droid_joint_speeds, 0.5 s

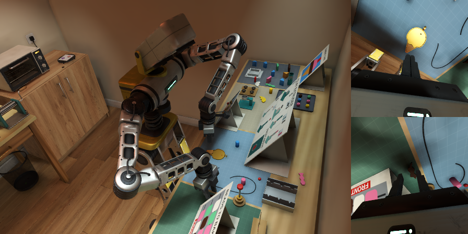R joints 66 64 -89 122 -121 75 -105, 378 -251 38, 19 -3 -98, 20 98 1, 34. L joints 113 2 -123 118 -83 53 -51, 282 -9 92, 0 0 -100, 38 -93 0, 0. Torso joints 465. Base. Camera 629 -822 982, -41 65 -64, 89 45 -12

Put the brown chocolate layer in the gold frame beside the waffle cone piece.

[-0.06, -0.05, -0.03, -0.04, -0.08, -0.03, 0.06, 0.69, 0.00, 0.00, 0.00, 0.00, 0.00, 0.00, 0.00, 0.95, 0.000, 0.000, 0.000, 0.000]
